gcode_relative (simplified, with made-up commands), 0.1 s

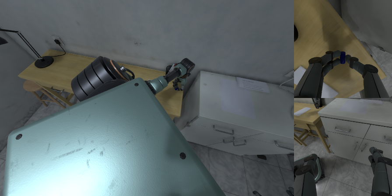R 497 -328 147, 37 70 -61, 90 -44 4, 126, tips 0 -75 146, 12 74 147, -12 74 147. L 541 363 53, 0 0 -100, 1 -100 0, 9, tips 0 13 145, 12 -13 147, -12 -13 147. Camera 86 57 741, 25 44 -86, 87 -50 0

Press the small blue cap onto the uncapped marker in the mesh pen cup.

T2 G91 G1 X0.3 Y0.3 Z0.7 A0.0 B0.0 C0.0 S0.0
